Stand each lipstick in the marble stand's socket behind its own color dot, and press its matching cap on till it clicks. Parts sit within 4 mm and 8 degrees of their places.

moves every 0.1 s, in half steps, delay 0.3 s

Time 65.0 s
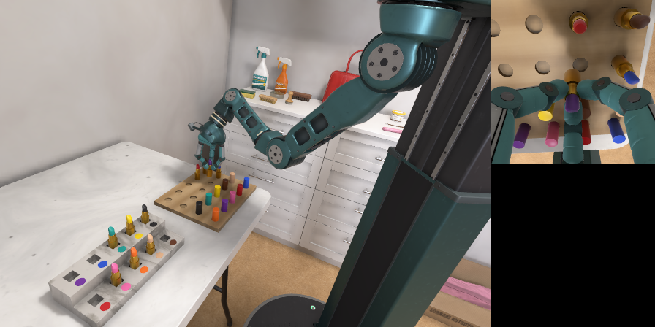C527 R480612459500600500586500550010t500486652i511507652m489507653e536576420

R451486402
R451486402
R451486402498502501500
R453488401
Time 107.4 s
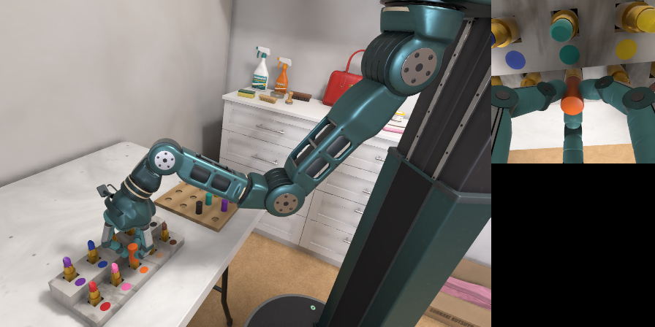C527 R449621361498600500588502548014t500484651i513507651m487507650e528582376

R502496499t500498500i501501500m499501500
R500488500t500490500i509505500m491505500
R498478501t500490501i510506500m490505501
R503464508t500493501
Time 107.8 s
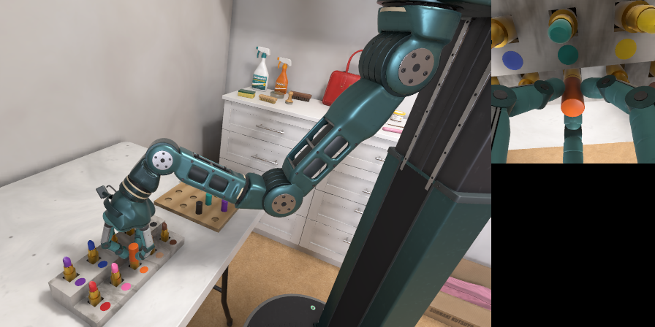C527 R449621361500600500588500548019t500482651i515509652m485509651e528582376

R509454520i504502501
R522458546
R534470569500498500500
R542488585
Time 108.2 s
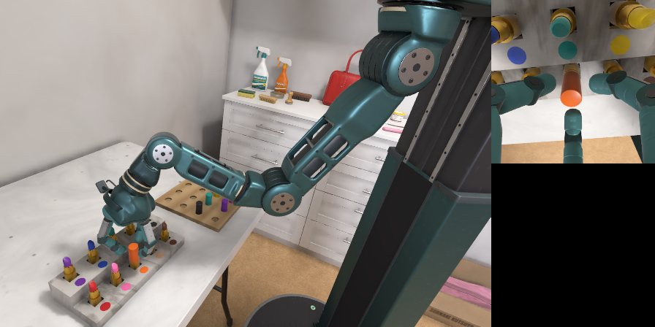C527 R449617361500600500588500548039t500472652i524514652m476514652e527582376

R547502592
R548510593500498497500
R545512593
R545512593
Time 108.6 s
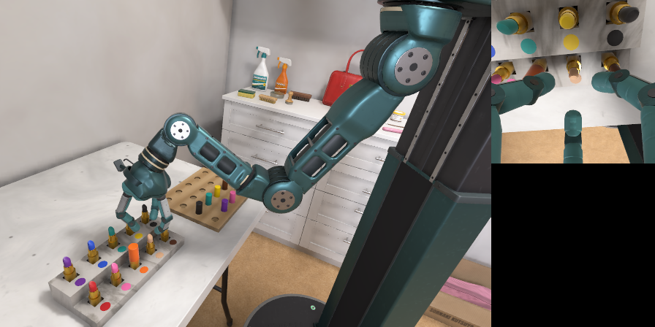C527 R456610375499600500587501549041t500471652i525515653m475514652e530583381

R545512593500498500500
R546516590
R544518587
R536522572
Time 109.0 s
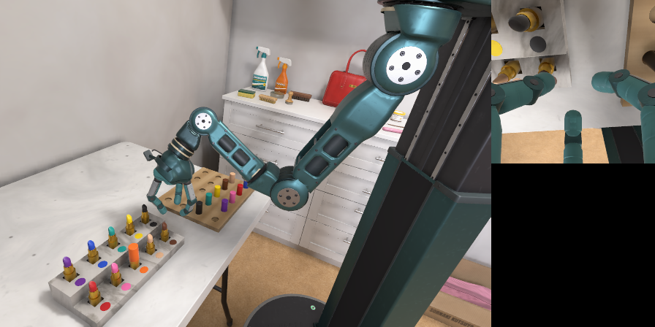C527 R466612395500600500587500549041t500471652i525515653m475514652e537586389

R527524557502498499500
R518524536
R510520518
R505514507
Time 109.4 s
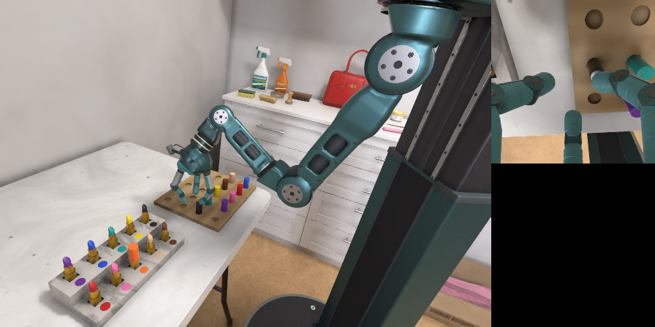C527 R475616413500600499587501550041t500471652i525515653m475514652e543588394

hold
hold
hold
R499516498t500504500i495497500m503498500
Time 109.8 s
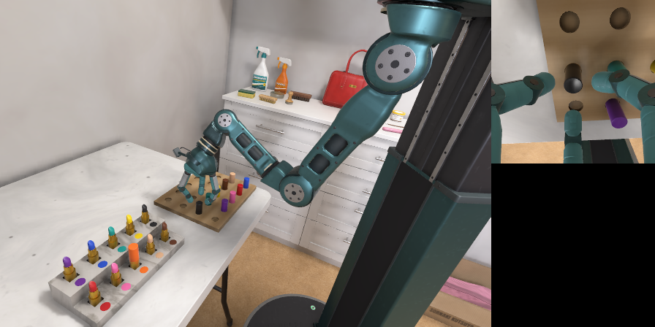C527 R478620418500600500586500551041t500471652i525515653m475514652e545588395

R499532498
R499534498t500504500i495497500m503498500
R498524501t500504500i495497500m503498500
R500514500t500504500i495497500m503498500
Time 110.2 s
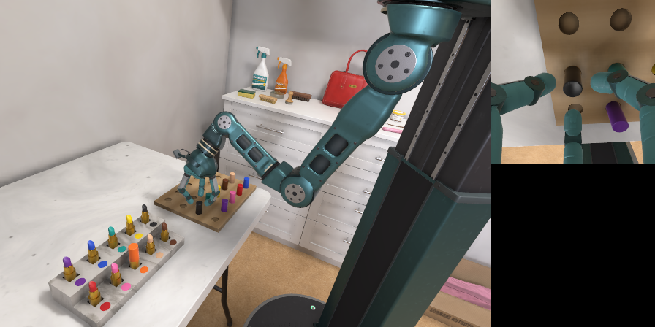C527 R478623418500600500586500551037t500473652i523513653m476514652e545588395

Rt500504500i495497499m503498500
Rt500504500i495497499m504498500
Rt500504500i496497500
Rt500504500i496498500m504498500
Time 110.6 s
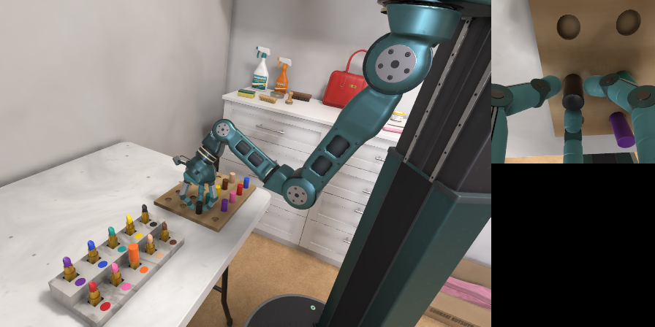C527 R478627418500600500586500551026t500479652i517510653m480511652e547589394

Rt500504500i496498500m504498500
Rt500504498i494497497m505497498
R500498500t500514493i482490489m517490490
R499484498t500522487i472484478m528484480
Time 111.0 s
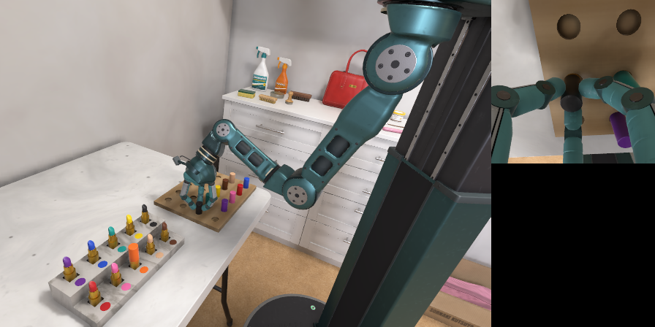C527 R478627418500600500586500551019t500482652i513508653m483510652e547589394

R495468496t500525485i470483476m531482477
R477452482t500524485
R460442467i473484479
R443438454t500523486
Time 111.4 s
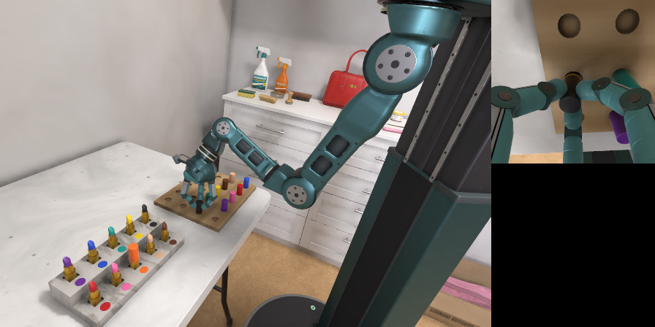C527 R478625418500600500586500551014t500484652i510506651m484509652e546589394

R436442447m531482477
R434446444
R434450444
R435452445
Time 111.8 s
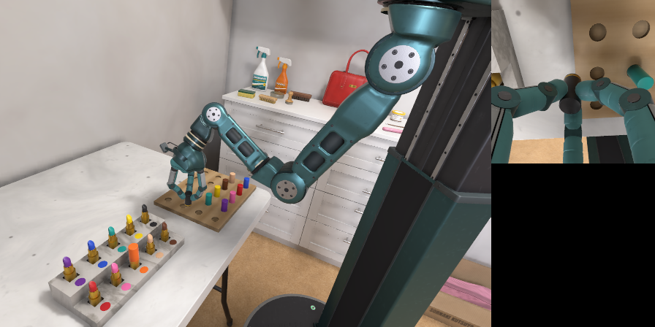C527 R468613410500600500586500551013t500485651i510506651m484509652e539586395

R436456447
R443468454
R455484463
R472502478
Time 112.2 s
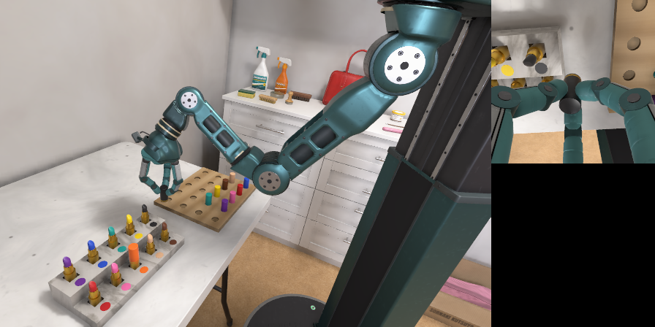C527 R456603400501600500586499551013t500485651i510506651m484509652e525580393

R488514489
R497512495
hold
hold
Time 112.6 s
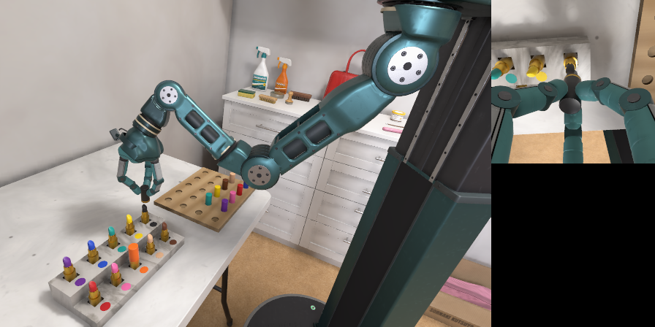C527 R446600392501600500586499551013t500485651i510506651m484509652e517574390

R497504507492500499500i473485479m531481476
R495506511486500498500
R496504508
R500506503497500500500
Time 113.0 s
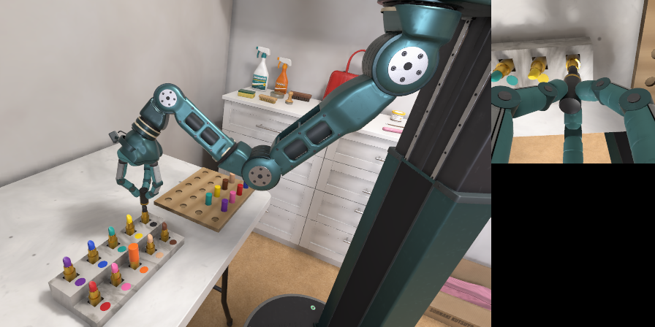C527 R446601391500600500586500551013t500485651i510506651m484509652e518575390

R500514500i473486480m531481476
R502524499
R500526500
R500528500i473486480m531481476
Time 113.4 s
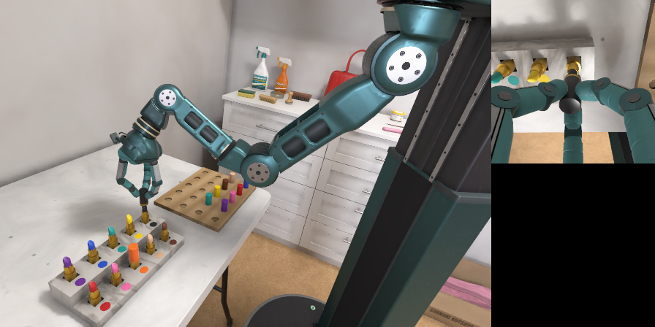C527 R445602392502600494586502551013t500485651i510506651m484509652e517574392

R500528500i473486480m531481475
R500526500i473486480m531481475
R500530500t499523486i473486480m530481476
R500530500t499523486i473486480m530481476
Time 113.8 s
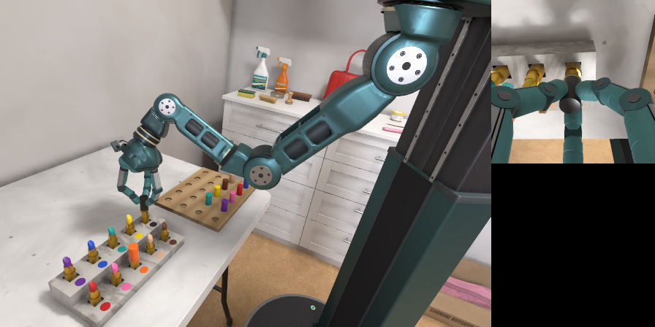C527 R445608392502600494586502551013t500485651i510506651m484509652e519575392

R500530500t499523486i473486480m530481476
R503538500i473486481m530481477
R502536499i472484478m530483479
hold
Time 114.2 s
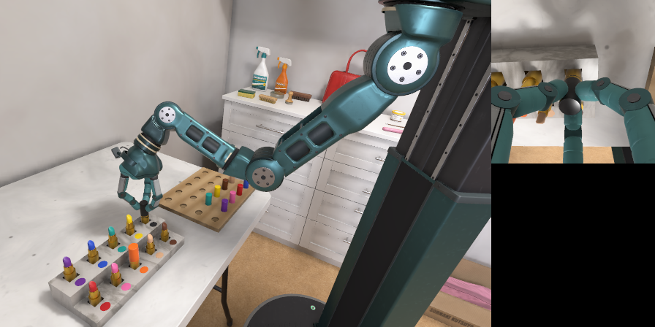C527 R445613392501600494586503551013t500485651i510506650m484509651e520576391

hold
Ri476486481
R503524498t500517490i481489486m525486485
R502514499t500506497i493496496m509495496
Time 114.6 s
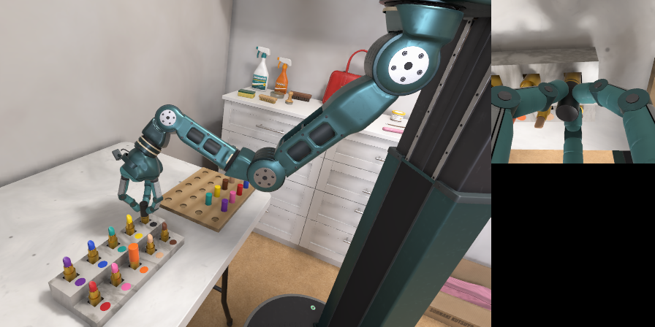C527 R445614392500600494586503551012t500486651i507504648m483510651e521577391

R502506499t500499500i500500501m500500501
R502504499t500499500i501500500m499500500
Rt500499500i501501500m499500500
R502502499t500498500i502501499m499501499
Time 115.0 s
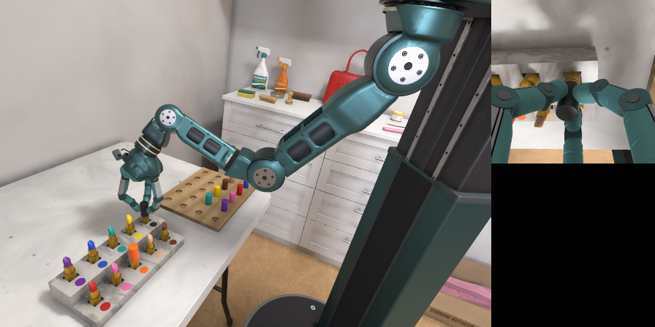C527 R445614392501600494586503551013t500485651i508505649m482510652e520577391

R502496499t500494500i507504500m496502499
R499488498t500489501i515509502m491505500
R500480500i513508503m493504501
R504464502507502503500i509505503m498501501
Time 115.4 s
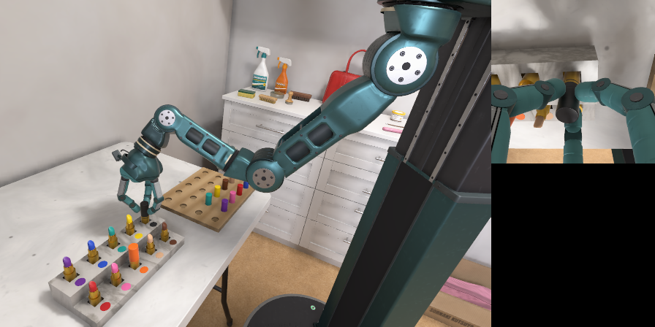C527 R445614392502600494586502551018t500483651i510506649m480511652e521577391

R511454505512506504500t500498501
R529456514510514500500
R548466527504522499500
R565486540500528500500
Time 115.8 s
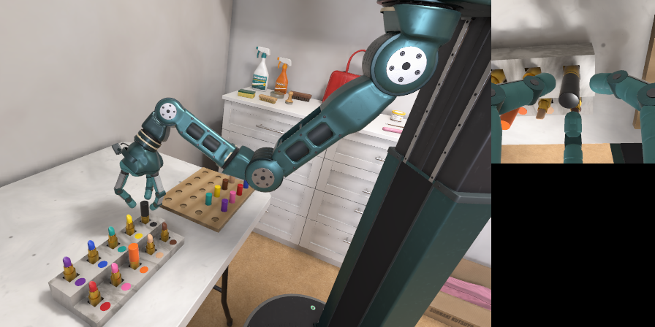C527 R445608393500600497587501550041t500472652i524514652m474515652e520577391

R575504548500534500500
R579516550500536497500
R577522546500536497500
R575526545500536500500
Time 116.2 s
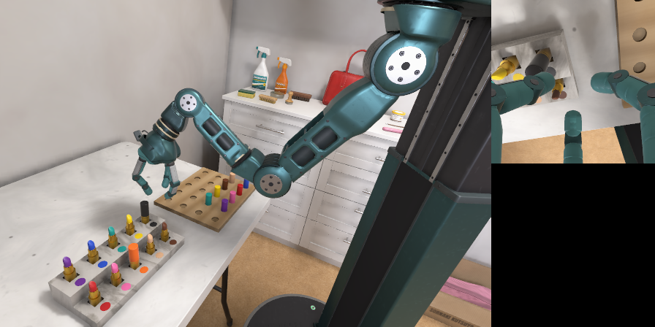C527 R454603398499600500593501537041t500471653i525514652m475515652e526580391

R577526546500534500500
R578526548502534499500
R577526546500534497500
R573528544502534499500
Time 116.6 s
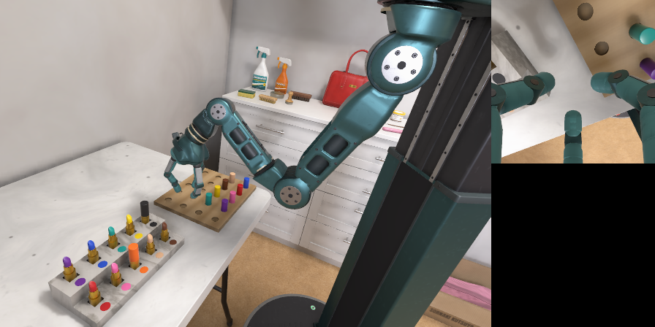C527 R473608409499600500600501508041t500471653i525514652m475515652e540587391

R568530541502532499500
R556532534502526499500
R542530525500518500500
R525526514500510500500
